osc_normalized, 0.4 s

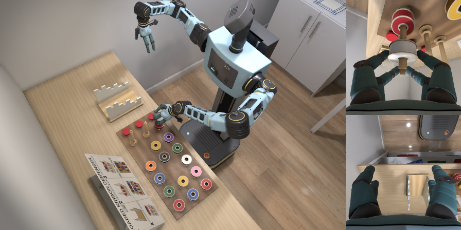R 296 -454 289, 0 0 -100, 0 100 0, 112, tips 19 -66 131, 19 66 131, -19 66 131, -19 -66 131. L 470 -74 143, 34 -55 -77, 85 53 0, 50, tips 19 32 131, 19 -34 131, -19 -12 127, -19 11 127. Base. Camera 860 524 1333, -33 -40 -86, -81 59 4

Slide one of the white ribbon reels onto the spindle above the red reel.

[0.000, 0.000, 0.000, 0.000, 0.000, 0.000, -1.00, 0.000, 0.000, 0.000, 0.000, 0.000, 0.000, 0.000, 0.000, 0.000, 0.000, 0.000, 0.000, -0.001, 0.001, -0.238, 0.000, 0.000, 0.000, 0.36, 0.000, 0.059, 0.015, 0.000, -0.088, 0.034, 0.000, -0.085, 0.029, 0.000, 0.089, 0.029, 0.000, 0.000, 0.000]
